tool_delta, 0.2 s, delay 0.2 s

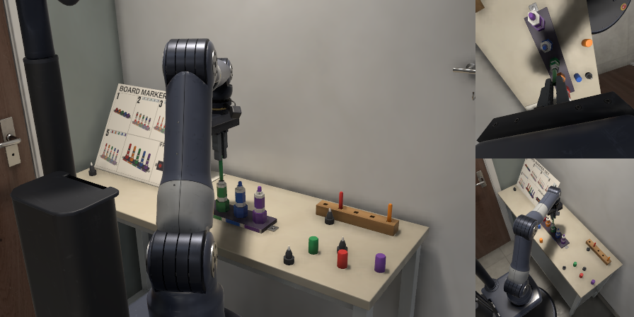R -63 517 1349, 0 100 -2, -65 -1 -76, 9. Base. Camera 693, -1 37 93, 100 3 0

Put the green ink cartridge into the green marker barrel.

R499499537500500500491 B500500500
